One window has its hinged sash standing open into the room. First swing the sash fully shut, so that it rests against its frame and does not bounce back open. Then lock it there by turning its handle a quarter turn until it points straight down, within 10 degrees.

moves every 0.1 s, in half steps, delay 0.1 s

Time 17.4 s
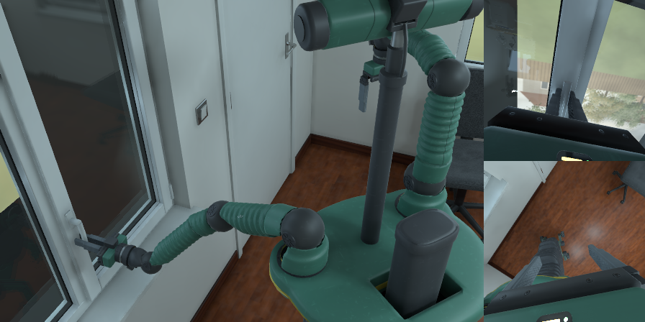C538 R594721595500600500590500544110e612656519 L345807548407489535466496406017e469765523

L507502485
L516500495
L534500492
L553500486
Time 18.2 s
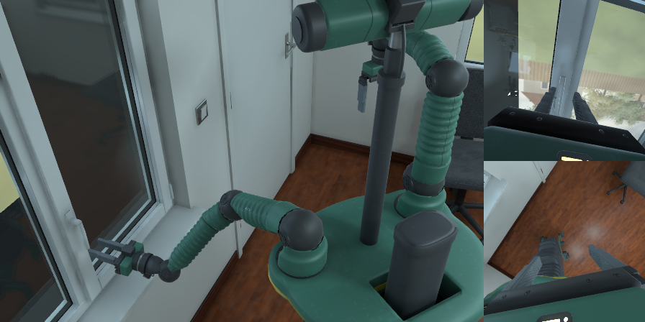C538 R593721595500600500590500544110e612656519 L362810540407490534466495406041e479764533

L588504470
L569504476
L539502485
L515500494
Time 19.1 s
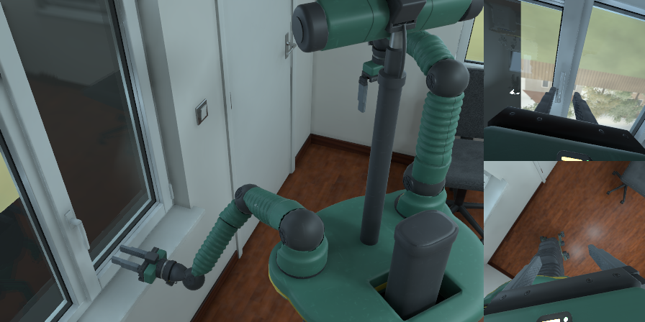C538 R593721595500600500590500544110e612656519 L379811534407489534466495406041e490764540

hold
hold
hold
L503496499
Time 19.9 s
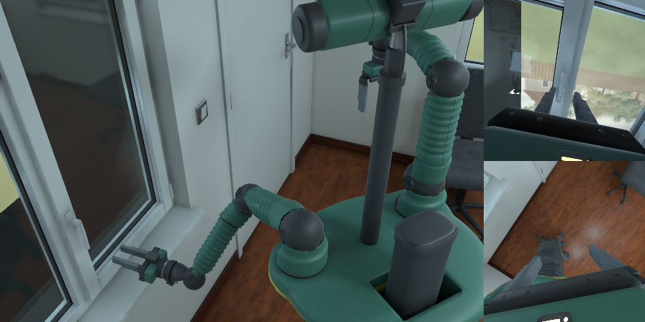C538 R593721595500600500590500544110e612656519 L379811534407489534466495406041e491764540

done
